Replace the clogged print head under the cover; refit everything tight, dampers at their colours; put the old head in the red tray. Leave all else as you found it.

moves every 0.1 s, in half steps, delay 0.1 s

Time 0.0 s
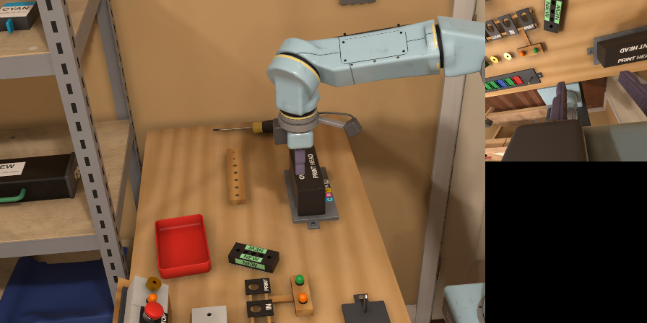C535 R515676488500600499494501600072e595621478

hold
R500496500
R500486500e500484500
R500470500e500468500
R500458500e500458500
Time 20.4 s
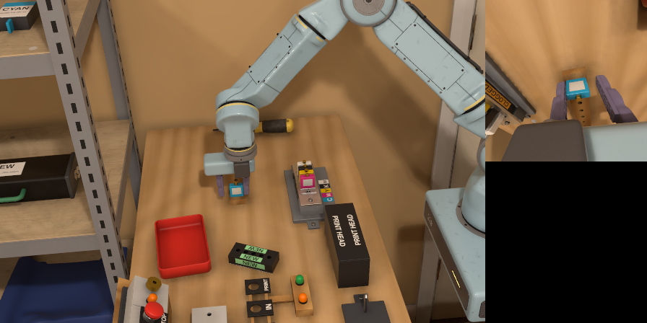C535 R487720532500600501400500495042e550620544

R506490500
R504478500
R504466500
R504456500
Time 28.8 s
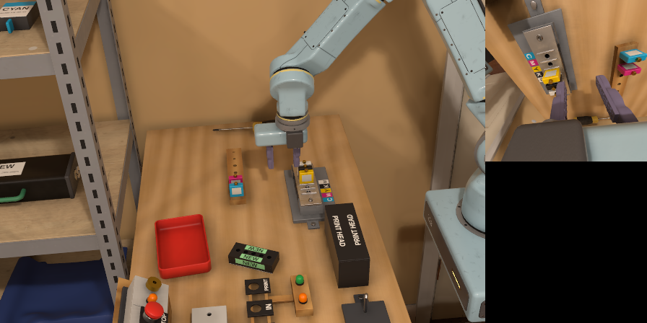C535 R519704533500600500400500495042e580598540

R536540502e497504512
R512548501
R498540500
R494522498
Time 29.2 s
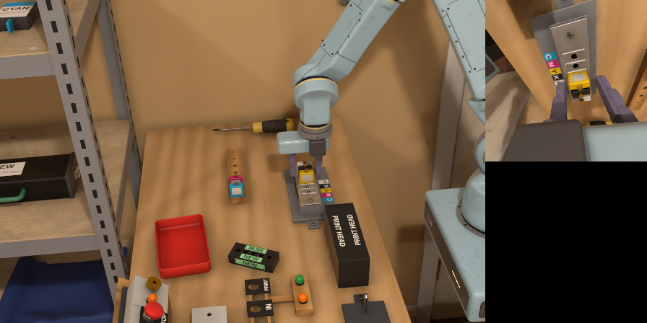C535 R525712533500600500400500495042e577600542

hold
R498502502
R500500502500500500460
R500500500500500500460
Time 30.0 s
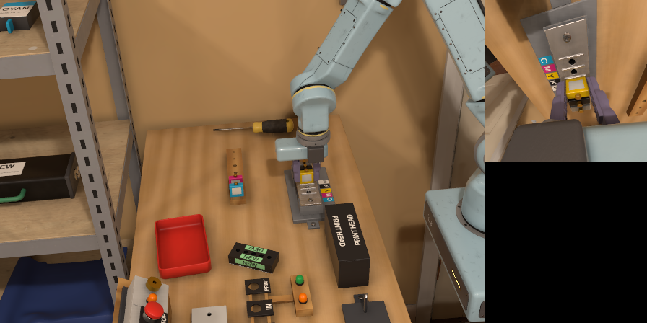C535 R524714533500600500400500495029e576601543

hold
hold
R502492500
R502482500
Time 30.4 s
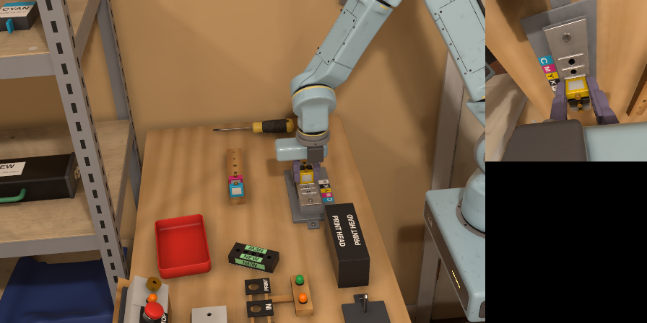C535 R524714533500600500400500495029e576601543

R502468500
R500454500
R494452500
R486444501
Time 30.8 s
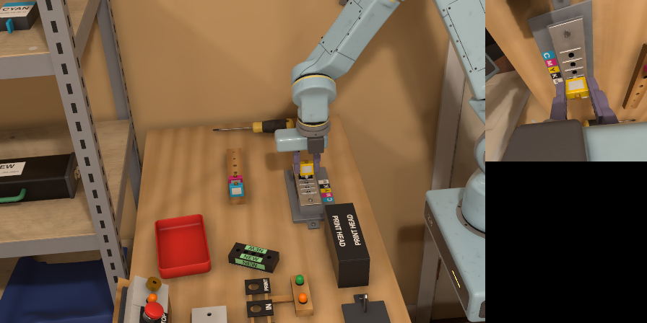C535 R524706533500600500400500495029e581598541

R458458499
R426484501
R411502514
R416510527
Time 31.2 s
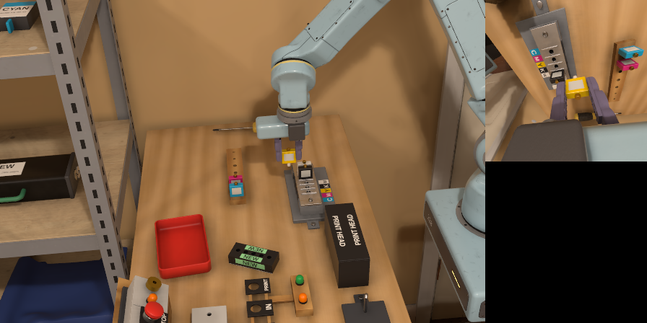C535 R510700534501600500400501495029e575601543

R418514535
R420518541
R422522541
R428530539
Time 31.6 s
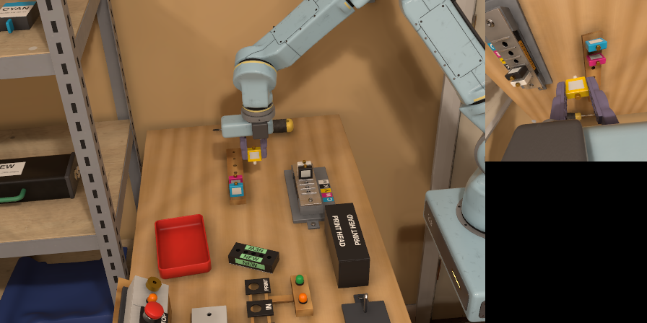C535 R493704543501600499400501495029e562611549

R450540527
R477546513
R494540504
R500530500
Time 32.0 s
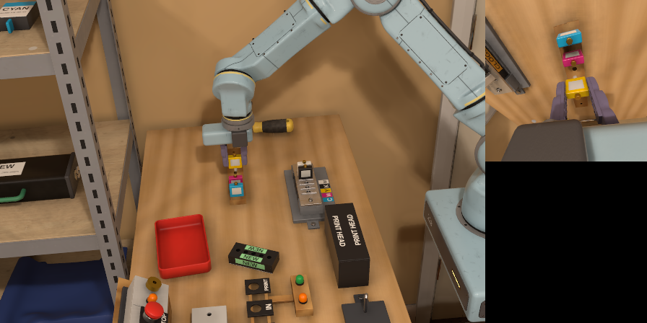C535 R486713546500600500400500495029e554619552

R500516498
hold
R500500500
hold
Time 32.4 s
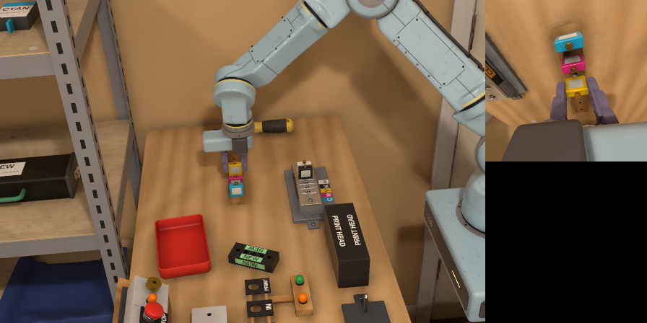C535 R486715546500600500400500495029e554620552

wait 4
R498500500
R498506500
R500514500
R502518500
R500518500
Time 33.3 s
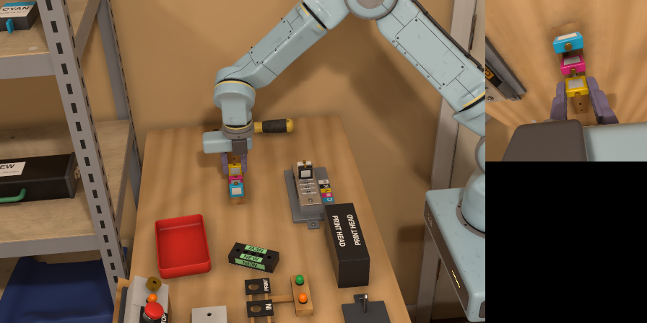C535 R486717546500600500400500495029e553621552

hold
R500502500
hold
hold
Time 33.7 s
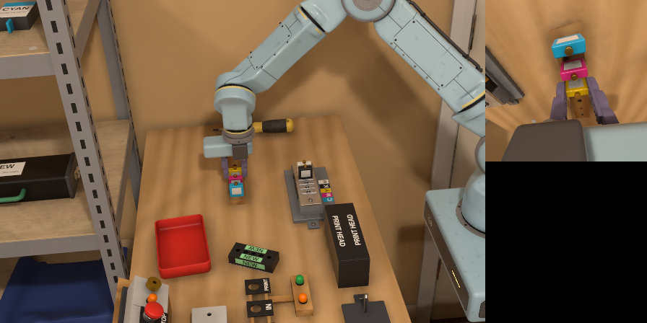C535 R486719546500600500400500495029e552621552

R500500500502500500513
hold
hold
hold
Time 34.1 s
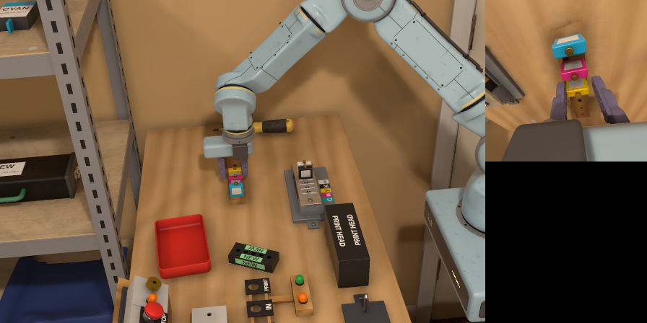C535 R486719546500600501400500495042e552621552

hold
R504498500
R506496502
R506486502
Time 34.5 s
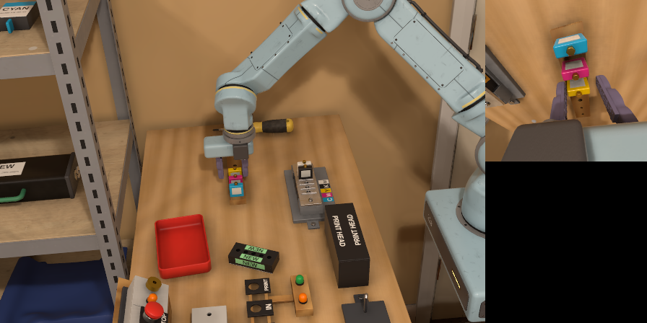C535 R486718546500600501400500495042e553621552

R502474500
R504460498
R510454493
R537460482
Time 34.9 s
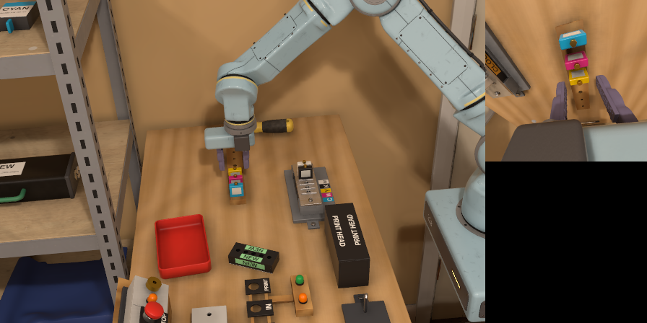C535 R489709545500600501400500495042e556616550

R564470468
R580476461
R584482465
R585488477
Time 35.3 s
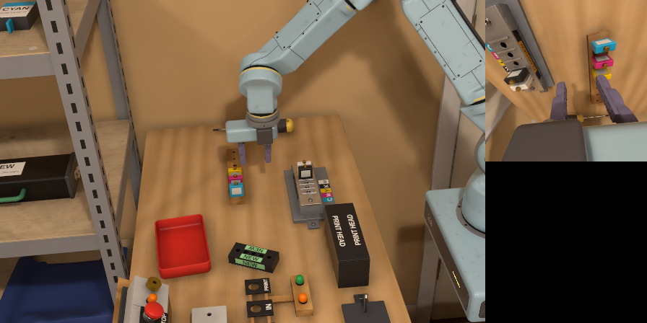C535 R504705538500600501400500495042e569606545

R587492487498500500500
R588498496
R578508501
R552528503
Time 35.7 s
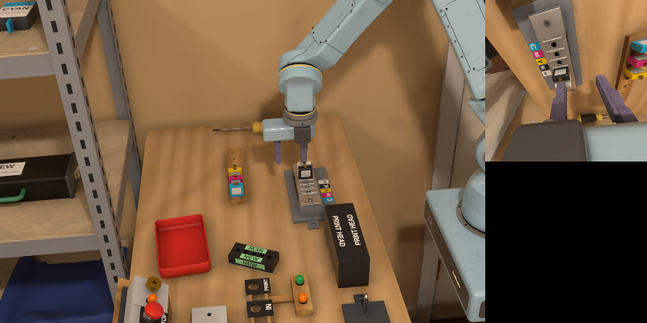C535 R522705537500600500400500495042e581598542

R522546501
R502546500
R494532498
R494514500e485510513
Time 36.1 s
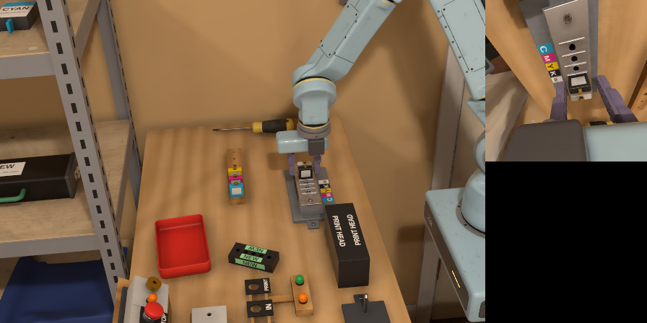C535 R524714537500600500400500495042e577601544

Re497504510
R500500502
R500500498500500500460
R500500498500500500460
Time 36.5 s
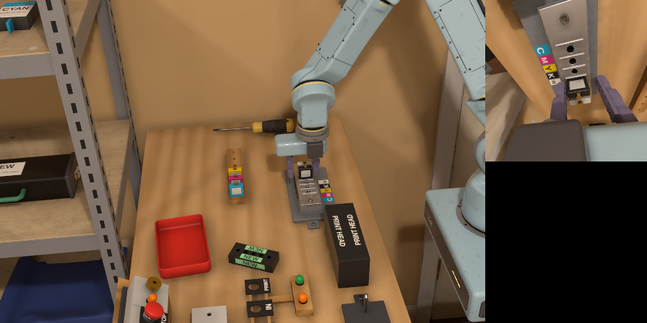C535 R524714537500600500400500495035e576601545

R500500500500500500461
hold
hold
hold
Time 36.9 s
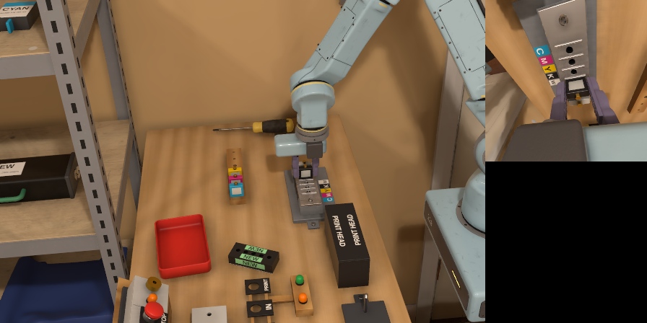C535 R524714537500600500400500495029e576601545

hold
hold
R502492500
R502482500
R502470500
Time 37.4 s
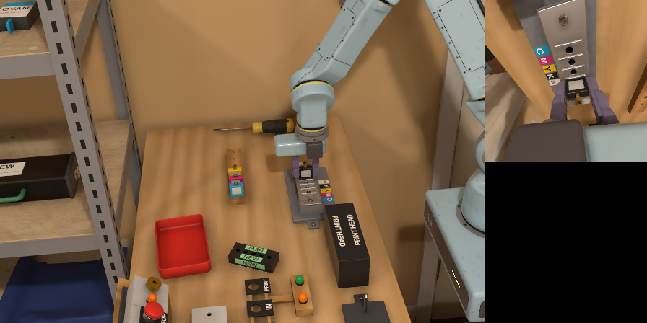C535 R524714537500600500400500495029e577601545

R500458502
R494452502
R486442501
R456458499
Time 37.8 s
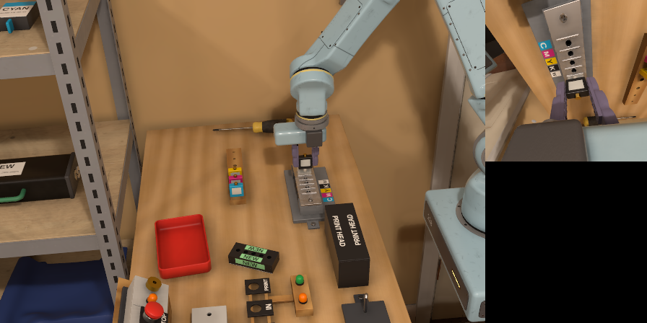C535 R523702537500600500400500495029e583597542

R422482503
R409504518
R416512533
R419516545
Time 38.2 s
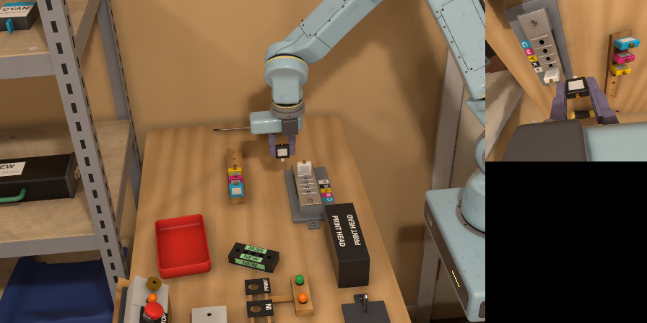C535 R505701541500600500400500495029e572604547

R419518549
R423522549
R431528546
R454540531
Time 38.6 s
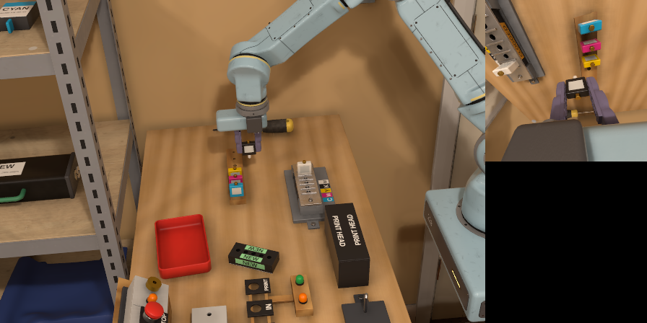C535 R490705550500600500400500495029e559615553

R477546515
R492542504
R500530500
R502516498
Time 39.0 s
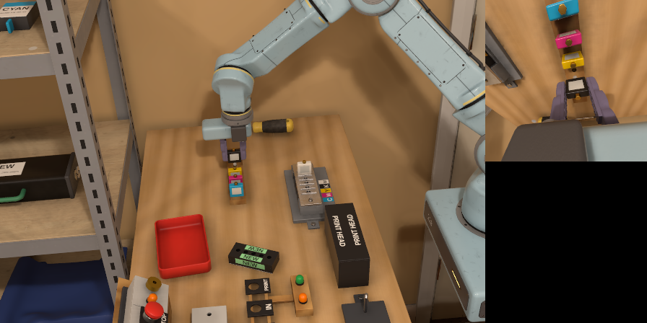C535 R485714553500600500400500495029e554621555

hold
hold
hold
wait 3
R498504500
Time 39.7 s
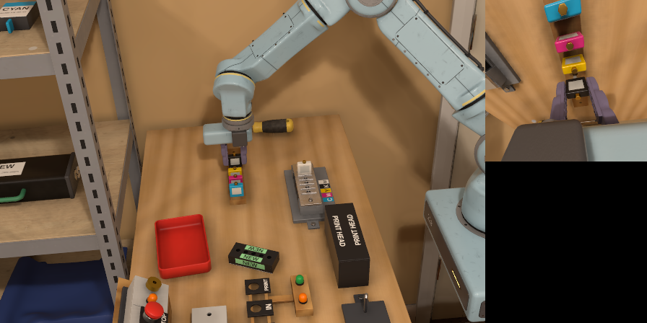C535 R486715553500600500400500495029e554621555

R498508498
R498512498
R500516498
R500518500
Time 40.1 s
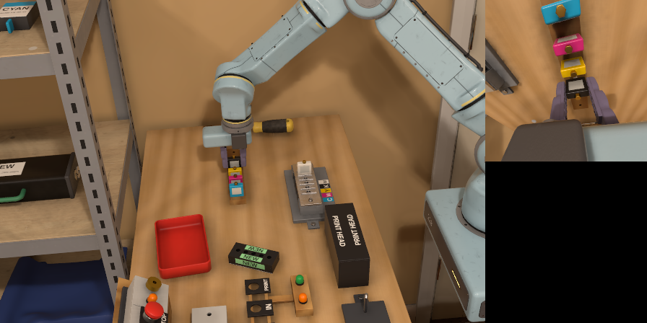C535 R485717553500600500400500495029e553622556

R500518500
hold
hold
hold
R500502500500500500513
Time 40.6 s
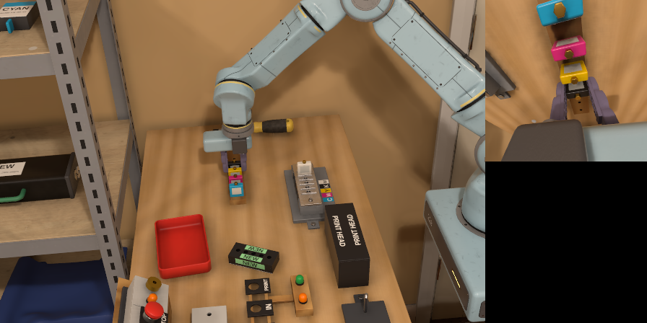C535 R485719553500600500400500495029e552623556

hold
hold
R500500500
hold
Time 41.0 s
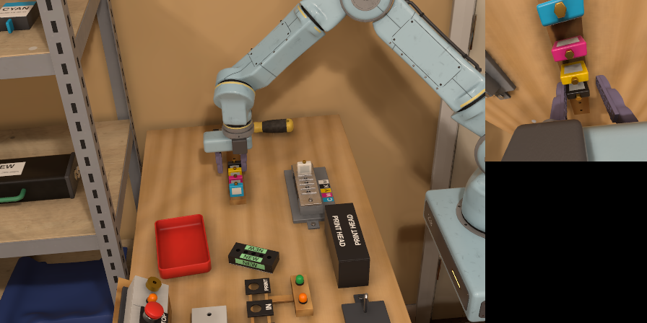C535 R485720553500600500400500495042e552623556

hold
R502500500
R506498500
R506490502
R504478502
R502466500
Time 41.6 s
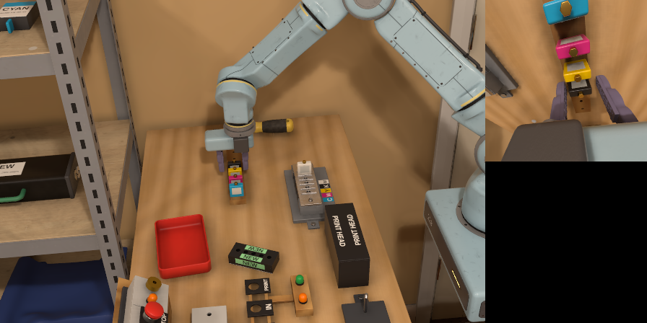C535 R486716553500600500400500495042e554621556

R504456496
R521454487
R550462469
R571472457
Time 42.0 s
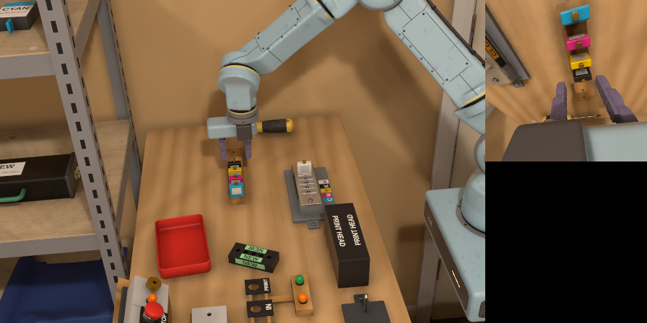C535 R494708548500600500400500495042e560614553

R579478455
R586482463
R591486474
R589492488
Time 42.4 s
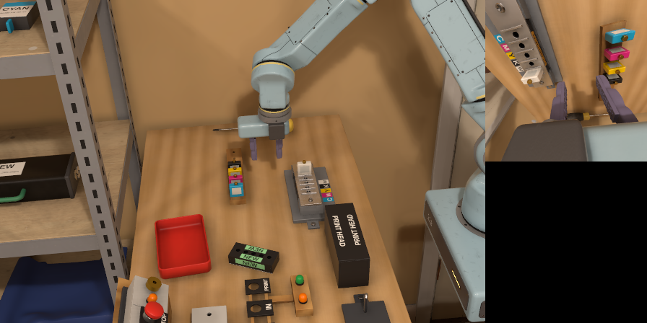C535 R510704542500600500400500495042e574603546

R586500499
R568516504
R536540502
R512550501
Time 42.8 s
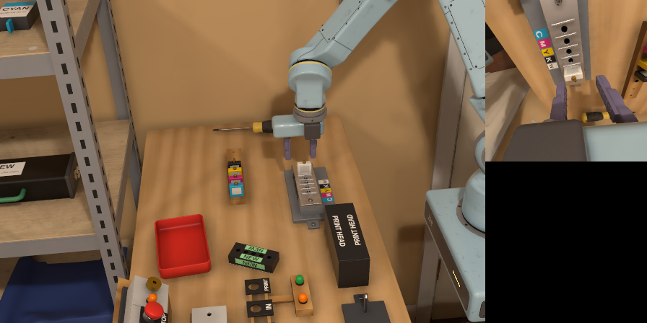C535 R525708542500600500400500495042e581599545

R498538500
R494522498
hold
R498502500
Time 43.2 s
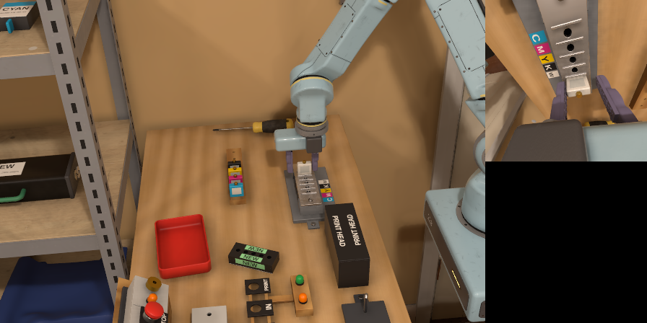C535 R524714542500600500400500495042e577602546

hold
R500500500500500500460
R500500500500500500460
R500500500500500500460
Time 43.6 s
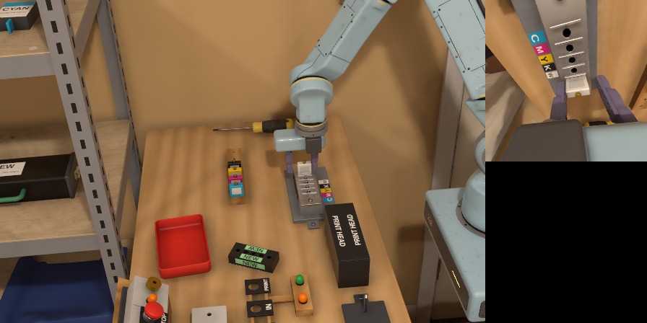C535 R524714542500600500400500495034e577602546

hold
hold
hold
hold
